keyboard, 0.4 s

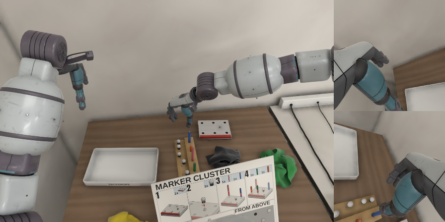R 14 758 781, 1 100 0, -80 1 59, 56, tips 22 18 153, 29 93 155, 6 95 154. L -324 478 657, 0 100 0, 24 0 -97, 119, tips 21 14 152, 30 -130 154, 6 -130 154. Base. Camera 931, -4 66 75, 100 6 0

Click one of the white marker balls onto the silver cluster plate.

R> a8 f19 w1 x17 thumb 0 8 0 index 0 -6 0 middle 0 -6 0
